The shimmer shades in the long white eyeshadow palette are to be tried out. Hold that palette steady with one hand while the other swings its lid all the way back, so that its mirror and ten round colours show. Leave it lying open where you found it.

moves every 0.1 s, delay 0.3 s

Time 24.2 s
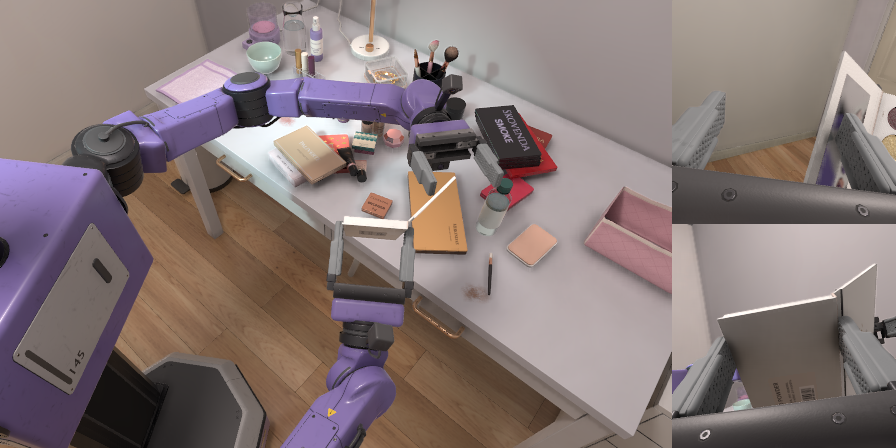C554 R512628343510451587599501489085e452639233 L548628360520488403402495481094e456645433

L502508488
L501504494
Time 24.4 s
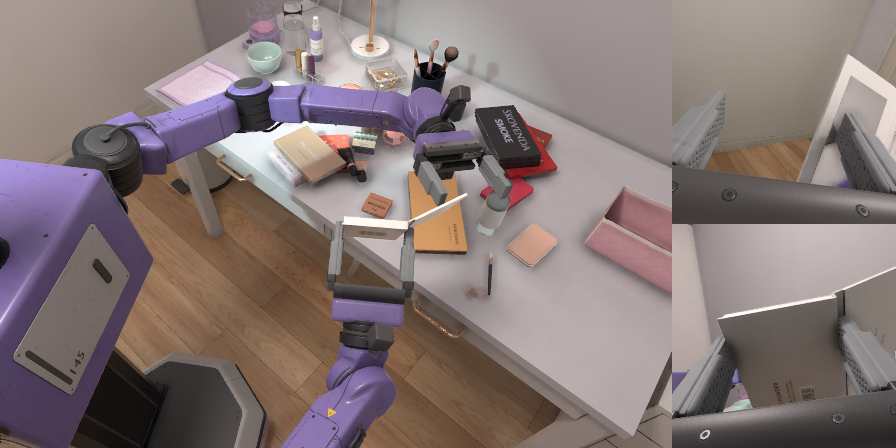C554 R512628343510451587599501489085e452639233 L551631357524490403403489477094e457647431

hold
hold
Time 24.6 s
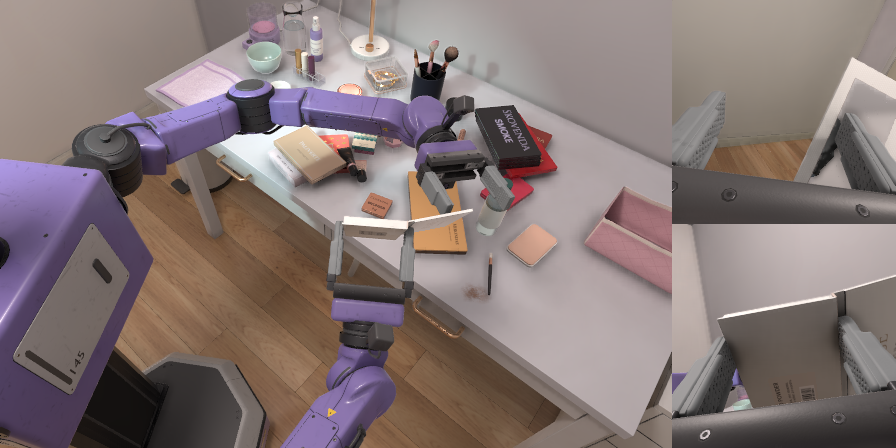C554 R512628343510451587599501489085e452639233 L552633353527492404405484474094e458647431

hold
R501500502500502500500 L495497505500502500500
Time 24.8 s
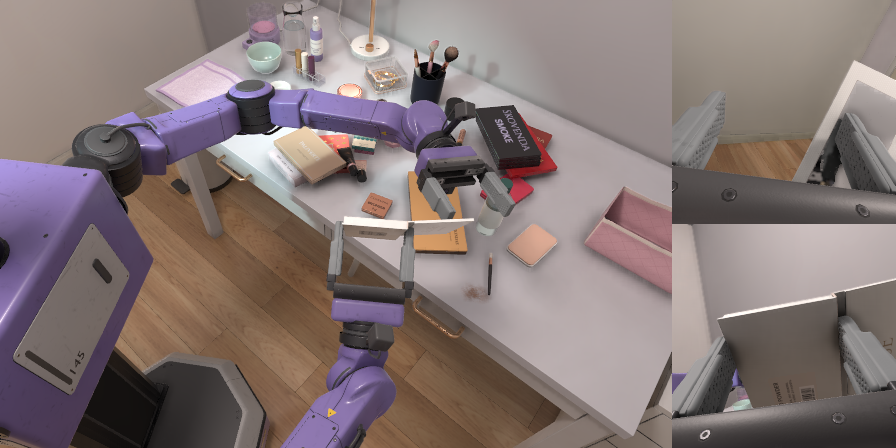C554 R512628343510451587599501489085e452639233 L553634352529493404405482473094e458647431

R502499505500504500500 L489495510500503500460
R503499508500506500500 L480493515502502498460
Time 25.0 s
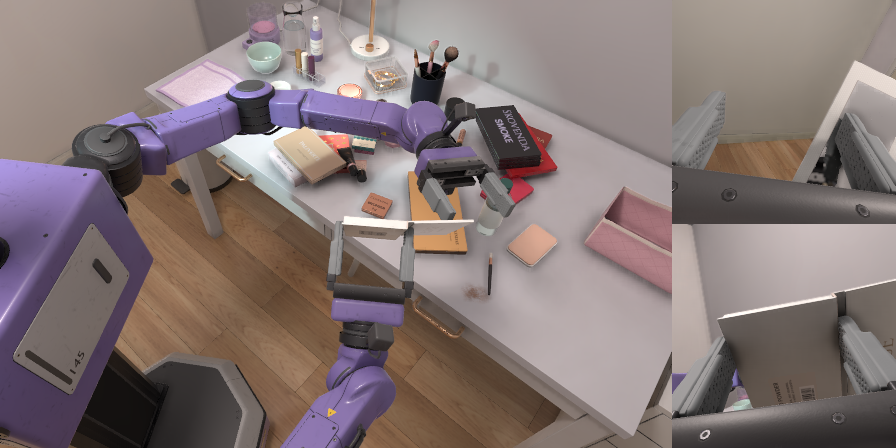C554 R512628343510451587599501489085e452639233 L553634352529493404405482473094e458648431

R504499510500507500500 L473492516505500496460
R505499511500508499500 L471494514509497494461
